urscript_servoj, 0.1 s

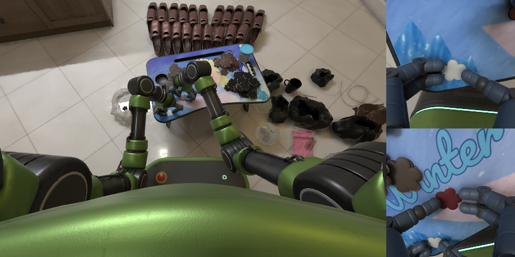R joints -24 17 91 30 -81 132, 541 47 260, 0 1 -100, -26 -96 -1, 24, tips 0 -22 129, 12 19 131, -12 19 131. L joints -5 1 112 41 -102 111, 455 117 260, 0 0 -100, 6 -100 0, 22, tips 0 23 129, 12 -16 131, -12 -17 131. Torso joints 20. Camera 87 0 1000, 36 0 -93, 0 -100 0
servoj([-0.4221, 0.2994, 1.5807, 0.5315, -1.4107, 2.3010]) # right
rq_move(206) # right
set_thumb([0.000, -0.022, 0.129]) # right
set_index([0.012, 0.019, 0.131]) # right
set_middle([-0.012, 0.019, 0.131]) # right
servoj([-0.0874, 0.0090, 1.9539, 0.7122, -1.7778, 1.9335]) # left
rq_move(210) # left
set_thumb([0.000, 0.023, 0.129]) # left
set_index([0.012, -0.016, 0.131]) # left
set_middle([-0.012, -0.017, 0.131]) # left
set_torso([0.020])

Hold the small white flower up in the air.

servoj([-0.4212, 0.3022, 1.5797, 0.5293, -1.4170, 2.3025]) # right
rq_move(236) # right
set_thumb([0.000, -0.018, 0.127]) # right
set_index([0.012, 0.016, 0.130]) # right
set_middle([-0.012, 0.016, 0.129]) # right
servoj([-0.0880, 0.0087, 1.9534, 0.7075, -1.7807, 1.9346]) # left
rq_move(240) # left
set_thumb([0.000, 0.020, 0.127]) # left
set_index([0.012, -0.013, 0.129]) # left
set_middle([-0.012, -0.014, 0.129]) # left
